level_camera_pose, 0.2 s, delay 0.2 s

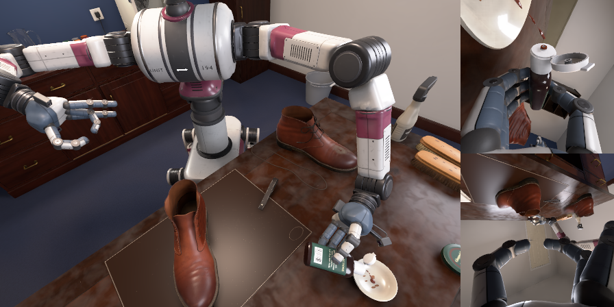R -383 344 435, 80 56 -22, 31 -7 95, 20, tips 0 -20 129, 23 103 129, 0 18 130, -23 103 129. L 184 556 197, -66 14 -74, 15 -94 -30, 23, tips 0 23 144, 23 -17 146, 0 -18 146, -23 -17 146. Camera 631, -7 71 70, 100 9 0
R404586359580556478531493595020t500500500i500500500m500500500r500500500 L546639299434514426515406470023t500500500i500500500m500500500r500500500

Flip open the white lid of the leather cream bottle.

L546638299434513426518407467008t500465481i500520491m500520491r500520491
